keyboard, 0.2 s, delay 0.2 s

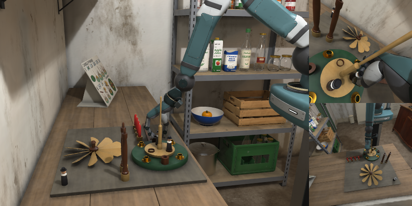R 21 432 997, 9 100 -3, -96 10 28, 27, tips 15 25 125, 24 68 125, 6 68 125. Camera 521, 1 29 96, 100 -2 0

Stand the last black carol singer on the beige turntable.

> a7 r24 w6 e1 j1 z7 index 0 1 0 middle 0 1 0
